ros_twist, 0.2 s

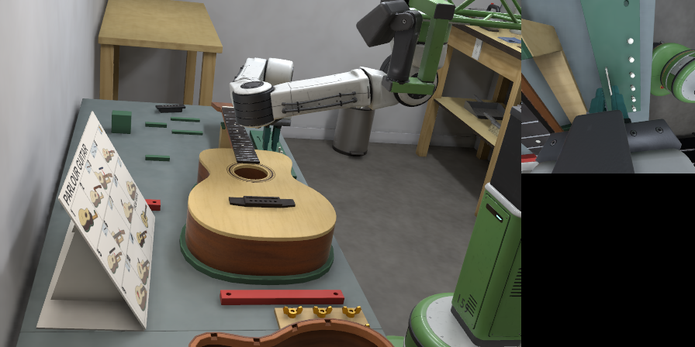R 571 -312 926, 0 0 -100, -100 0 0, 15. Base. Camera 969 1391 1624, -20 -89 -41, -98 16 12

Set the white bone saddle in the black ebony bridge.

twist: {linear: {x: -0.001, y: -0.001, z: -0.033}, angular: {x: 0.00, y: 0.00, z: 0.00}}
gripper: {position: 0.015}
cmd_vel: {linear: {x: 0.000, y: 0.000}, angular: {z: 0.00}}
